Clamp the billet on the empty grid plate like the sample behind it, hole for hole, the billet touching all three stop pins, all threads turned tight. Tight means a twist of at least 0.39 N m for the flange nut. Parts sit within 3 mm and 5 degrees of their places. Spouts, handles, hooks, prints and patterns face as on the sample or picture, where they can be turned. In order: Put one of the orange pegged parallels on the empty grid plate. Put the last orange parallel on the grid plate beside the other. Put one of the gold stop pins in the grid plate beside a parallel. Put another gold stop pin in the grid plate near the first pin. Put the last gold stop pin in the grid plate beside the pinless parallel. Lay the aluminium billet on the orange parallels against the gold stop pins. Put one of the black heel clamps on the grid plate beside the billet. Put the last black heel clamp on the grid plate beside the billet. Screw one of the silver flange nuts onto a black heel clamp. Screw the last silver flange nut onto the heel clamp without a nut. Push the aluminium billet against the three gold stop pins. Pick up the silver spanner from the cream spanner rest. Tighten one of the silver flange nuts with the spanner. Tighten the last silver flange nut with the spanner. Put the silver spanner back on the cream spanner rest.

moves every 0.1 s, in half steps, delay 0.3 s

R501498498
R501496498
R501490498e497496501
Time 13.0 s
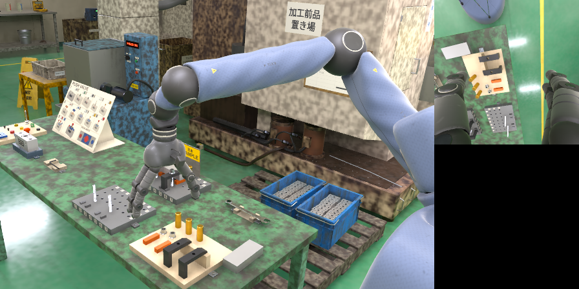C523 R473641491500600500416500446152t500408677i515590678m485590678e584543514

R501482498e497486501
R501474498e497478501
R502468496e497474503
R502462496e497466503
R501454498e497460501
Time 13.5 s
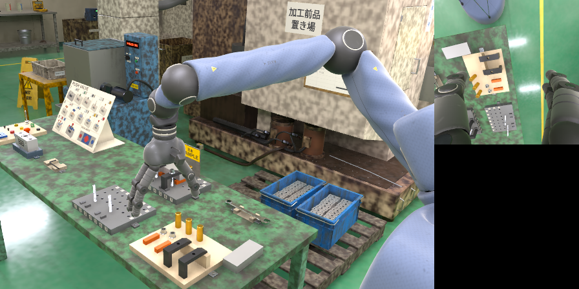C523 R473639491500600500416500446152t500408677i515590678m485590678e584541513

R503448499e498456499
R501442498e500454496
R501446498e499456497
R501454498e496460500
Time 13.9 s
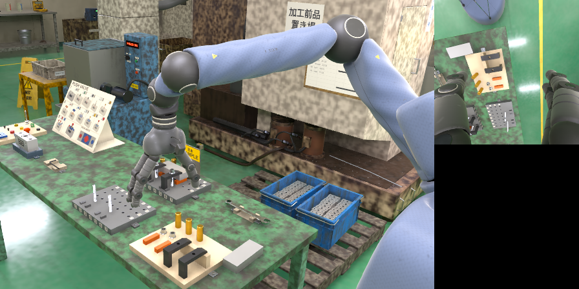C523 R473631491500600500416500446152t500408677i515590678m485590678e584534513

R501454498e497460501
R501456498e497460501
R503456497e497460501
R503456497e497460501
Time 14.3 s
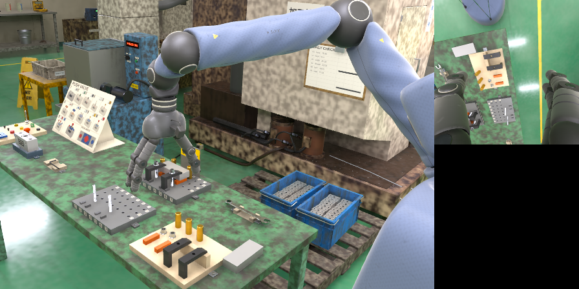C523 R473621491500600500416500446152t500408677i515590678m485590678e584524513

R501456498e497460501
R501454498e496460500
R501456498e495462502
R502456496e497462503
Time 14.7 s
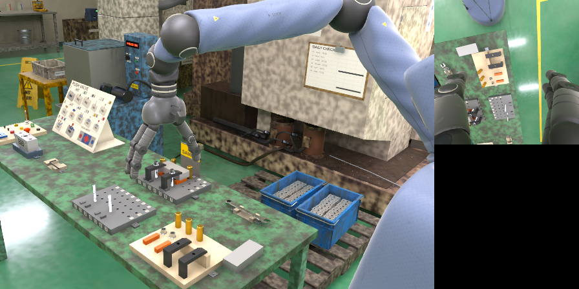C523 R473612491500600500416500446152t500408677i515590678m485590678e585515513

R502458496e497462503
R501454498e498458499
R501454498e497460501
R501456498e497460501
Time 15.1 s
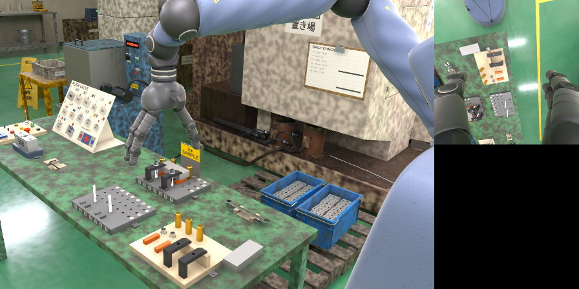C523 R473603491500600500416500446152t500408677i515590678m485590678e584506513

R501454498e497460501
R501454498e497460501
R502456496e497462503
R503456497e497460501
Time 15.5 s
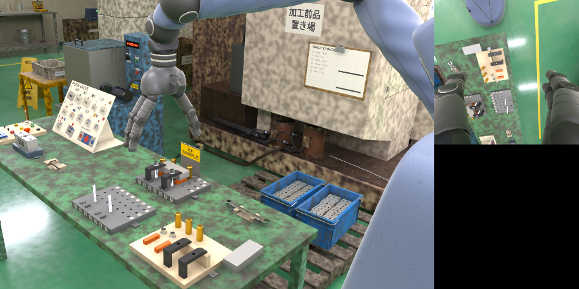C523 R473594491500600500416500446152t500408677i515590678m485590678e584497513

R503456497e497460501
R501454498e497460501
R501454498e496460500
R501454498e496460500
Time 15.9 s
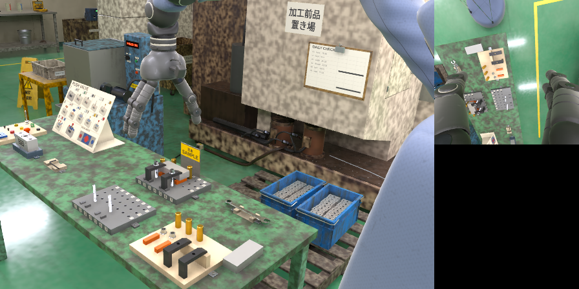C523 R473585491500600500416500446152t500408677i515590678m485590678e584488513

R502456496e497460501
R502456496e497462503
R501456498e497462501
R501456498e497462501
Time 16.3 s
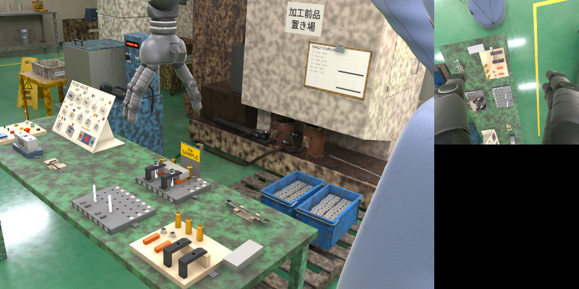C523 R473576492500600500416500446152t500408677i515590678m485590678e585479513

R502456496e497462501
R502456496e497462501
R503458499e497462501
R503458499e497462501
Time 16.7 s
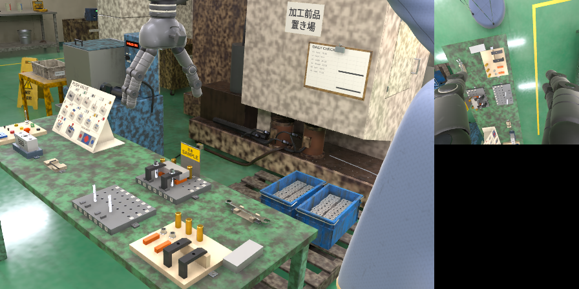C523 R473567492500600500416500446152t500408677i515590678m485590678e585470513

R502460496e497464503
R502466496e493466506
R501476498e493474506
R501484498e496486505
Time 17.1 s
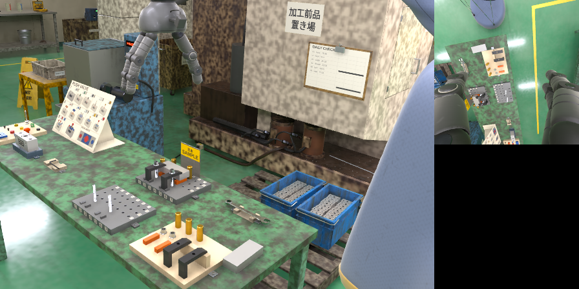C523 R473559492500600500416500446152t500408677i515590678m485590678e585462513

hold
hold
hold
hold
